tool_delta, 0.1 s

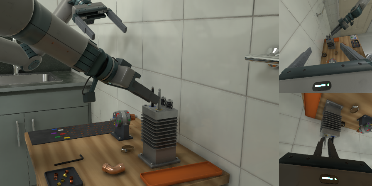R 35 192 831, 67 53 52, -62 0 79, 20. L -114 6 1110, 58 54 -61, -79 17 -59, 128. Camera 403, 0 21 98, 100 0 0

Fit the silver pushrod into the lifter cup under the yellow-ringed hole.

R500500454500500500500 L500500500500500500500
